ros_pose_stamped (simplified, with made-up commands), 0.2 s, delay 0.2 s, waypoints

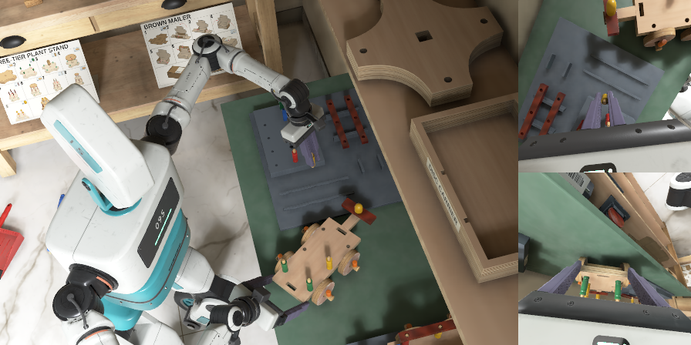R 420 22 61, 31 65 -70, -91 42 0, 110. L 390 424 106, 15 -7 -99, -43 -90 0, 15. Base. Camera 735 -601 1587, -27 52 -81, 95 30 -12
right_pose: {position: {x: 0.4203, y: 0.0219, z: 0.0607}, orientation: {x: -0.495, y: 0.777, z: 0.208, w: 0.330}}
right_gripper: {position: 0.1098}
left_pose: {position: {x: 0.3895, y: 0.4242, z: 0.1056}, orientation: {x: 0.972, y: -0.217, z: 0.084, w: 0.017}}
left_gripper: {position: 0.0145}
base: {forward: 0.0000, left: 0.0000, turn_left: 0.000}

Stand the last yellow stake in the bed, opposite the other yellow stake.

right_pose: {position: {x: 0.4203, y: 0.0214, z: 0.0610}, orientation: {x: -0.493, y: 0.774, z: 0.212, w: 0.335}}
right_gripper: {position: 0.0997}
left_pose: {position: {x: 0.3978, y: 0.3740, z: 0.1126}, orientation: {x: 0.972, y: -0.218, z: 0.083, w: 0.018}}
left_gripper: {position: 0.0065}
base: {forward: -0.0001, left: 0.0001, turn_left: 0.000}
